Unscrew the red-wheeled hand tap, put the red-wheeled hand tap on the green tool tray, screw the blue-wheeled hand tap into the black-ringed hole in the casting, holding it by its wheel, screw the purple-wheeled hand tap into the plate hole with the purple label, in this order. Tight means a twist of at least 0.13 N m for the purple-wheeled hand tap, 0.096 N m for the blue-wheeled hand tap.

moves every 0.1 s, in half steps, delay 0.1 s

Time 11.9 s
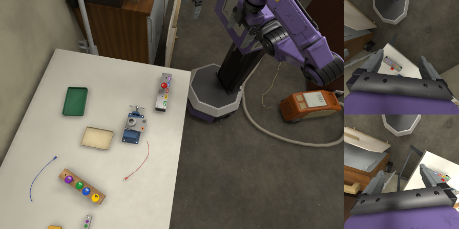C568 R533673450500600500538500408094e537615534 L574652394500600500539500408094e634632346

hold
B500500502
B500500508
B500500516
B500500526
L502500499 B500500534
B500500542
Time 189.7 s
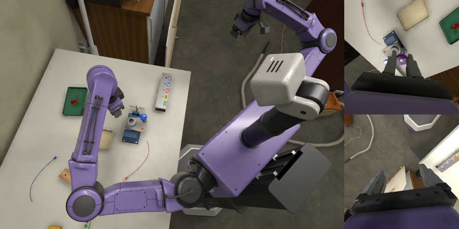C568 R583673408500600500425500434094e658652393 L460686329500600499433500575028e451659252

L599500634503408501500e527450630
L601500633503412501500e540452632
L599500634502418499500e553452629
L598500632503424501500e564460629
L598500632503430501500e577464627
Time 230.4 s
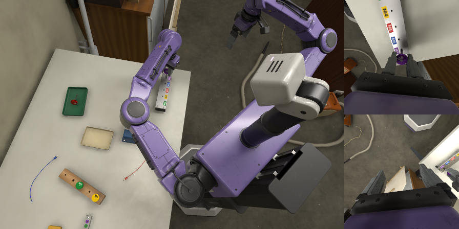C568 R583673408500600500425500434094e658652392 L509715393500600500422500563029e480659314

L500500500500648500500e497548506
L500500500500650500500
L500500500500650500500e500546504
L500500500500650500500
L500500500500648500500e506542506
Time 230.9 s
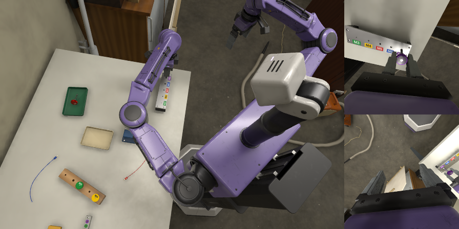C568 R583673408500600500425500434094e658652392 L509715393500600500516500599029e479667315

L500500500500648500500
L500500500500648500500e509540507
L500500500500648500500e510542506
L500500500500648500500
L500500500500648500500e515542505
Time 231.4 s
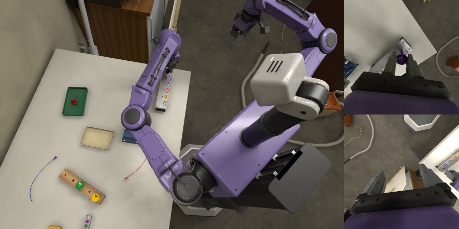C568 R583673408500600500425500434094e658652392 L509715393500600500593500536029e480675315

L500500500500648500500
L500500500500648500500e518538508
L500500500500624500500
L500500500500580500500
hold
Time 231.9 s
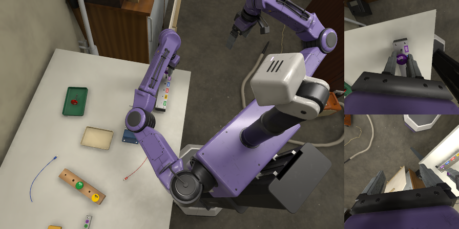C568 R583673408500600500425500434094e658652392 L509715393500600500582500443029e483683316

hold
hold
hold
L500500500500500500511
hold
hold
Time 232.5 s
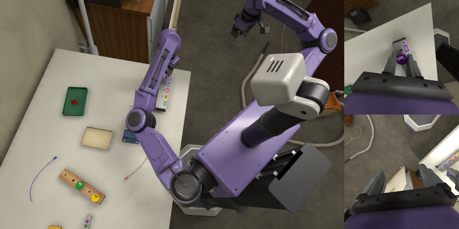C568 R583673408500600500425500434094e658652392 L509715393500600500576500435031e483684316

hold
L500500500500492500500
L500500500500454500500e497494499
L500500500500408500500
L500500500500372500500e488474495
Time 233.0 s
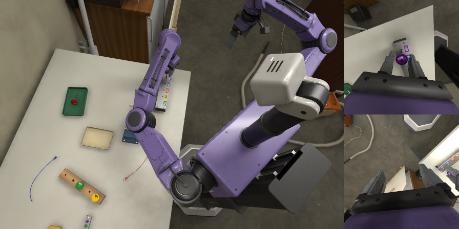C568 R583673408500600500425500434094e658652392 L509715393500600500583500445040e483684316

L500500500500358500500
L500500500500354500500e487466494
L500500500500352500500
L500498500500352500500e490464494
L499498498500352500500
